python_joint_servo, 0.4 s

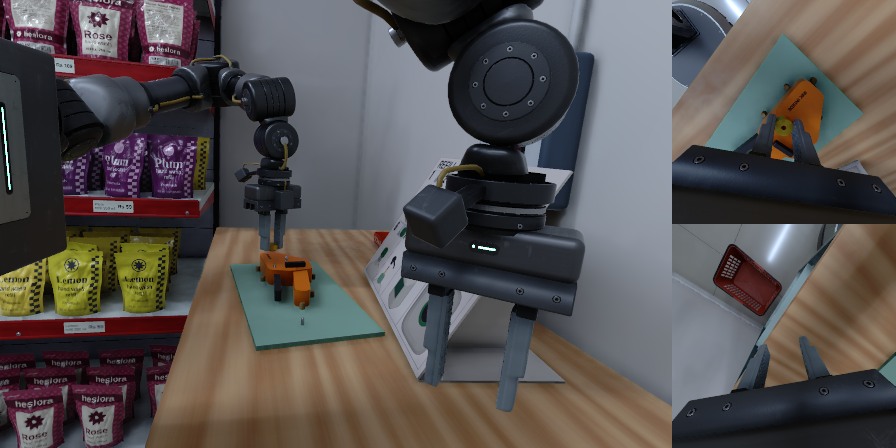R joints 114 4 -120 68 -73 32 93, 619 -111 116, 0 0 -100, -86 51 0, 42. L joints 131 61 -130 129 -76 13 108, 392 409 77, 0 0 -100, 70 72 0, 23. Torso joints 625. Base. Camera 503 -383 281, 2 98 -19, 100 -1 7
right.servo_j([1.985, 0.072, -2.086, 1.178, -1.281, 0.566, 1.619])
right.gripper.move(0.042)
left.servo_j([2.287, 1.071, -2.271, 2.246, -1.332, 0.224, 1.886])
left.gripper.move(0.023)
torso.move(0.625)
base.move(0.000, 0.000, 0.000)

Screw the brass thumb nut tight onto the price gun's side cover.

right.servo_j([1.986, 0.072, -2.086, 1.178, -1.281, 0.568, 1.618])
left.servo_j([2.249, 1.045, -2.261, 2.138, -1.328, 0.226, 2.597])
left.gripper.move(0.020)
